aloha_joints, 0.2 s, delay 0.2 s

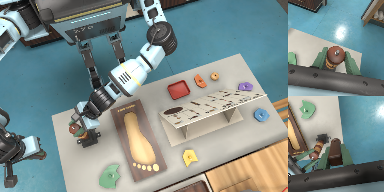R joints 133 37 -96 62 -80 101 -159, 617 -325 339, -1 0 -100, 8 -100 0, 25. L joints 124 -1 -110 75 -60 25 -20, 540 -208 230, 13 -75 -65, -99 -17 -1, 44. Torso joints 414. Base. Camera 804 3 1052, -35 12 -93, 34 94 0
[2.170, -0.010, -1.917, 1.302, -1.055, 0.430, -0.354, 0.40, 2.317, 0.646, -1.667, 1.090, -1.398, 1.759, -2.769, 0.23, 0.414, 0.000, 0.000, 0.000]

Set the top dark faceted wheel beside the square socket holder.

[2.181, -0.008, -1.915, 1.308, -1.053, 0.434, -0.347, 0.23, 2.318, 0.646, -1.667, 1.090, -1.398, 1.759, -2.769, 0.14, 0.414, 0.000, 0.000, 0.000]
